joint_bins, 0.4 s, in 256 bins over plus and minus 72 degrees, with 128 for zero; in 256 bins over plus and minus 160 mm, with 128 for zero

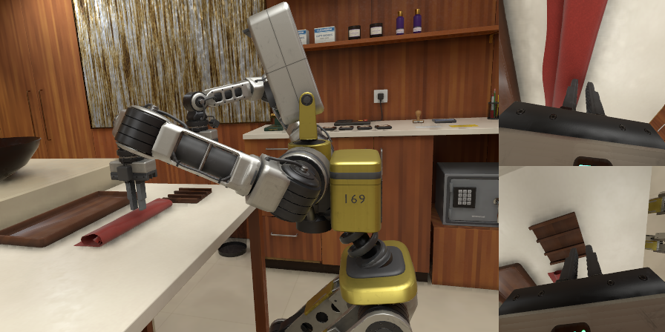R joints 143 35 -126 103 -49 82 -34, 401 -165 98, 0 0 -100, -100 8 0, 16. L joints 120 19 -110 80 -61 86 -40, 485 79 54, 0 0 -100, -100 8 0, 16. Torso joints 232. Base. Camera -78 923 341, 28 -94 -20, -96 -27 -7

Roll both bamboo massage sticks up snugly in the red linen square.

128 128 128 128 128 128 128 37 121 121 128 110 125 129 119 37 128 128 128 128
